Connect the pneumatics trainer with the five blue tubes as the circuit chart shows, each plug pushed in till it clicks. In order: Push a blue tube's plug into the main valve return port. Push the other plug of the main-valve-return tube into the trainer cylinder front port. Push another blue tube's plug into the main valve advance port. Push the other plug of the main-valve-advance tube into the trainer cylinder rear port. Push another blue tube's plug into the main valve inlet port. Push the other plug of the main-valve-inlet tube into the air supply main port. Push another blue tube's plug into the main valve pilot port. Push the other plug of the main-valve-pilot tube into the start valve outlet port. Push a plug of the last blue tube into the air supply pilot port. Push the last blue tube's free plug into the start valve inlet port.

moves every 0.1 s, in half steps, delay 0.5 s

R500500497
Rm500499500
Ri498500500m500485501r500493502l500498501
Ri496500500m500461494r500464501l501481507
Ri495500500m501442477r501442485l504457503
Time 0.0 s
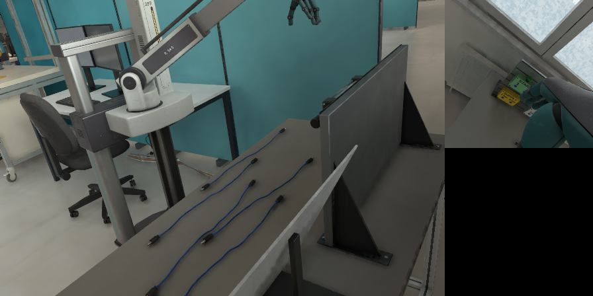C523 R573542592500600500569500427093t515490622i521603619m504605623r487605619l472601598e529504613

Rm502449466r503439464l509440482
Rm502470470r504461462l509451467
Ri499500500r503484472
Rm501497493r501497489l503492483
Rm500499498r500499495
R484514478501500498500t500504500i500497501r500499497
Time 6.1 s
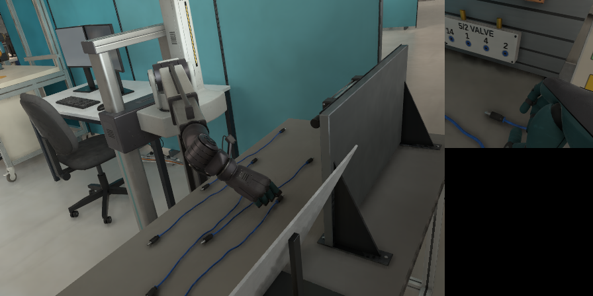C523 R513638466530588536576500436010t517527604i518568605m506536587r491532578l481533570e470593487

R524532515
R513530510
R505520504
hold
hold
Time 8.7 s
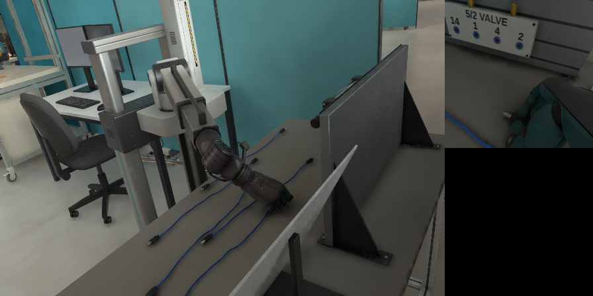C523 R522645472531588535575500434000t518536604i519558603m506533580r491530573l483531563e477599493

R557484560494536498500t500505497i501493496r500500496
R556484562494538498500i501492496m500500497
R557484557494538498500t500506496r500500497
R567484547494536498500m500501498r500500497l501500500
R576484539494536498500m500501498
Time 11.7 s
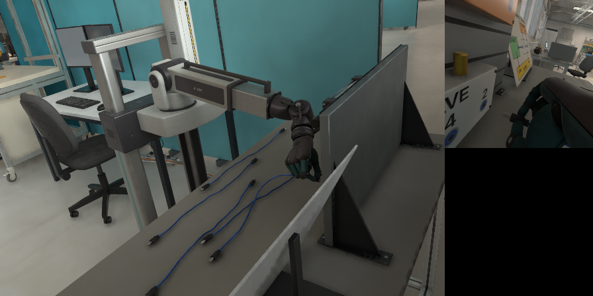C523 R548633466523585453440474425000t518536604i519559604m507532572r492529566l483531558e533595529

hold
hold
hold
hold
hold
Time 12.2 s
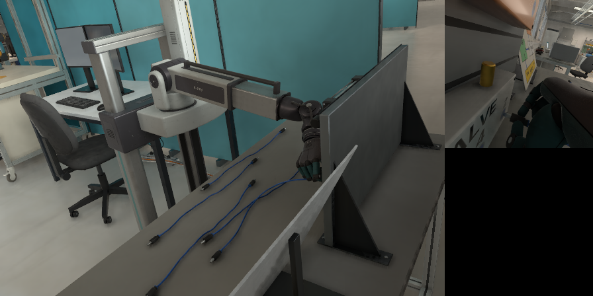C523 R555633461522585453440474425000t518536604i519559604m507532573r492529566l483531559e540595524

R501500496
hold
Rt501502498m500500501
Rt501503498i501494497m501500500r499500498
Rt501504497m500500499l501500500
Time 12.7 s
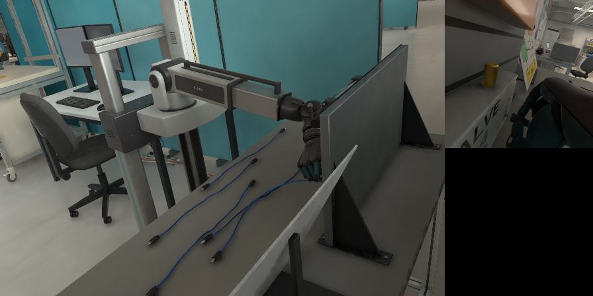C523 R555633461523585453440474425000t518536604i519559604m507532573r492529566l483531559e540595524

Rt501507496i502491495
R502502497t502514491i503485490m500500501r500500499l501500501
R504502495t503521485i505479483m500500501
Rt504522483i505479482m500500499r500500498l501500500
R505500494t504525481i505479483m500500498
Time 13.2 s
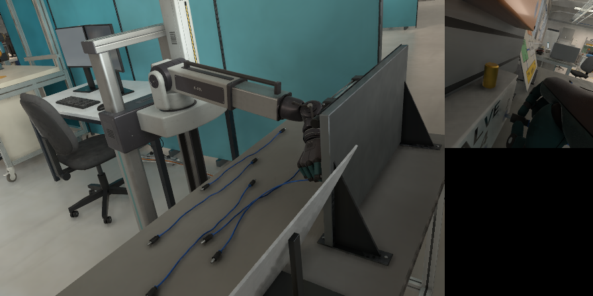C523 R555633461523585453440474424000t518536604i519559604m507532573r492529566l483531558e540595524

R506500492i505480485m500500498l501500499
R509500492m500500498r500500498
R508502493
R509502492
R510502490
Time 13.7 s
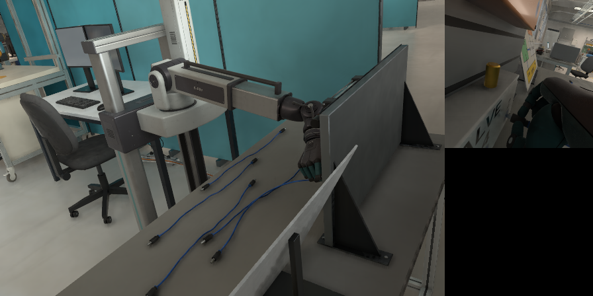C523 R555633460523585453440474424000t517536604i519556602m507532572r492529565l483531558e540596523

R511502488
R514502488
R515502486t506524479
hold
Rt505524481i505479482
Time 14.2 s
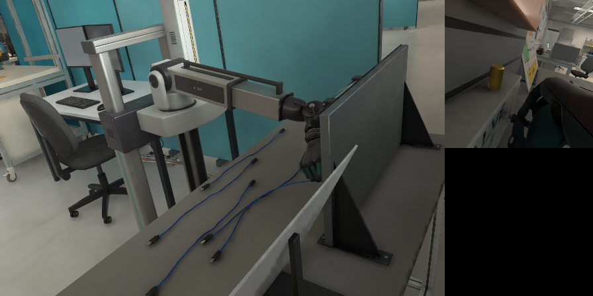C523 R556633460523585453440474425000t516537605i519557603m507532570r492529564l483531557e541596522

hold
hold
R501504496
R496504499
R494504501
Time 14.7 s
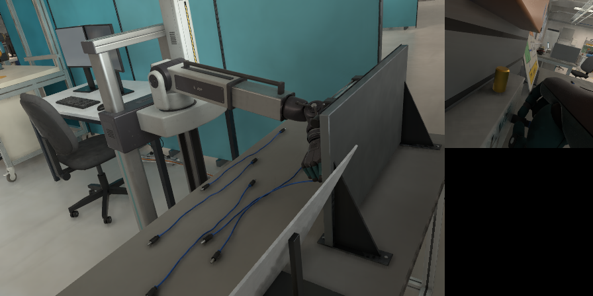C523 R557632459523585453439474425000t515537605i519557603m507532570r492529564l483531557e542596522

R497502500
hold
hold
R498500499t502513491i502488492
Rt499500500i500501500r500500501l500500501
Rt500499500r500499500l499500500
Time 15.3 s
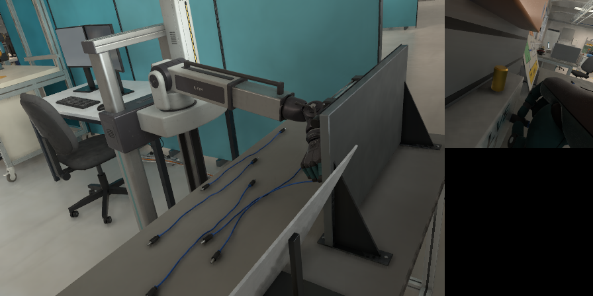C523 R557633459523585453440474425000t517537605i520556603m507532570r492529564l483531557e542595522

Rr500500499l501500500
R498500499t500499499i499500500r500500499l501500500
Rt500499499
Rt499495499i499504501m500500501r500500501l500500501
Rt500491500i499509501m500500503r499500503l500500502
R500496500t500490500i498512501m500502511r499501509l500500508
R498480509t501496499i499507501m500501507l500500506
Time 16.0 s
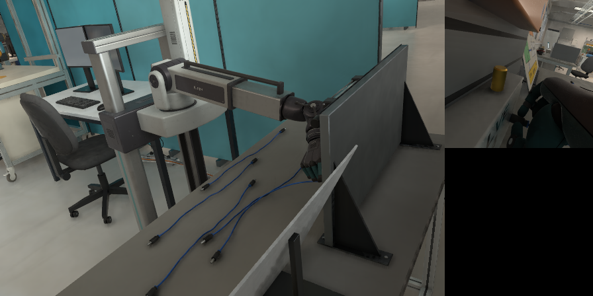C523 R557633459523585453440474425000t517535606i519559604m507532570r493529564l483531557e541595522

R491464523500504500500i500502500m499503509l500501509
R469460539501510498500t500502499i500499500m499503508r500501503
R448466543502518497500m500501503r500501503l500501505
R431484516504526498500t500501500m500501503r500501503
R426504482505532496500m500501502l500501502
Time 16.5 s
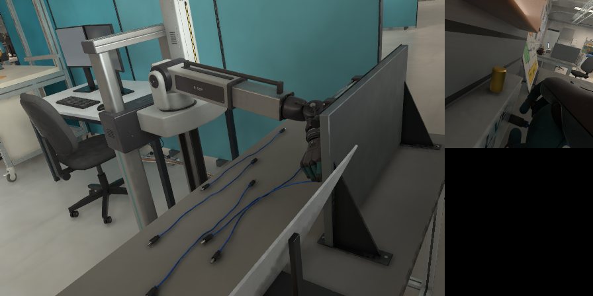C523 R556631460523585453440474424011t517525605i517570605m507533578r492529572l483530563e541594523

R426512462505536496500l500501502
R424514458504538495500m500501502l500501502
R425514457504536495500
R423514456504536495500
R427514458502536494500
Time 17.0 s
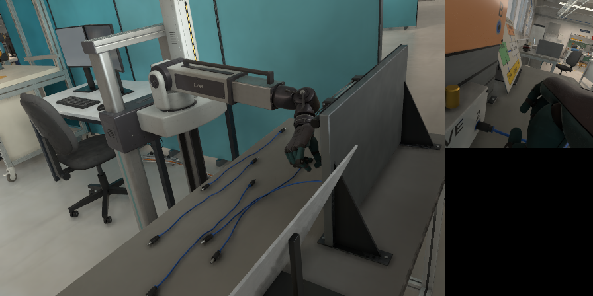C523 R543625466516586451427478436010t517527604i517569605m507536585r492531577l482532569e535588527

R427516458502538494500
R425516457502538494500
R425514457502536494500
R425514460499536494500
R425514460499536494500
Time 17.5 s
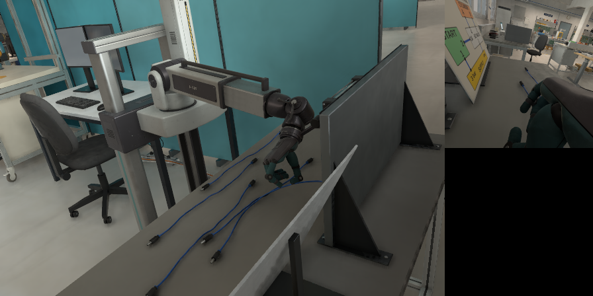C523 R522628455505587450409484463010t517527604i517569605m507536586r492531578l482532570e528589512

R427512458501536496500
R427512458502536494500
R427514458500536493500
R425514457499536494500
R427514458499536494500
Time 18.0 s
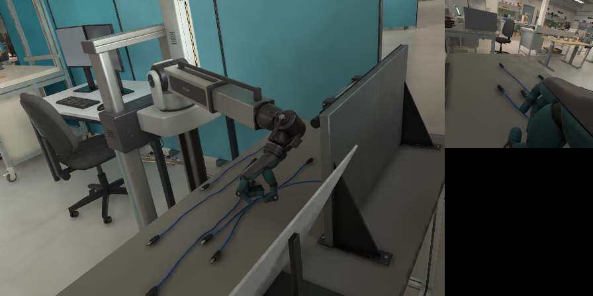C523 R502632445494587451401490495010t517527604i517569605m507536586r492531578l482532570e519591495

R427512458500536493500
R427512458500536493500
R434512461501532496500
R459508477500520497500
R486502492
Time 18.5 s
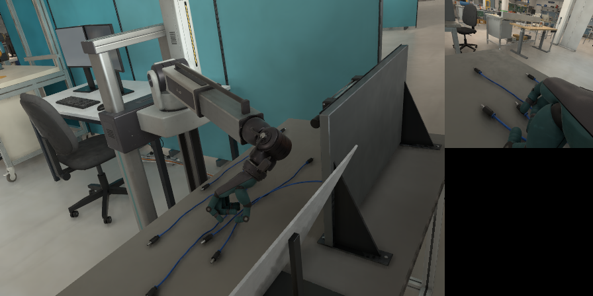C523 R482636434483588455404496528010t517527604i517569605m507536586r492531578l482532570e508592475

hold
hold
hold
hold
hold
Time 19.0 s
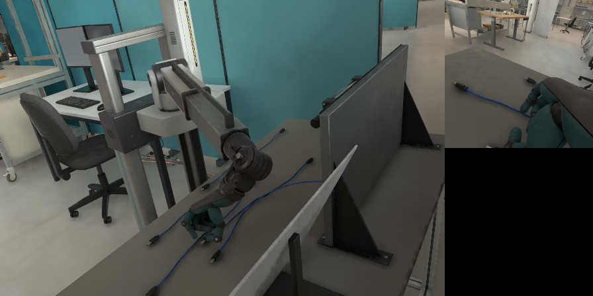C523 R468638427478588459412500548010t517527604i517569605m507536586r492531578l482532570e498593460

R502500501
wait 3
B504504500
B514511500
R506500499 B523519500
B526522500
B520517500
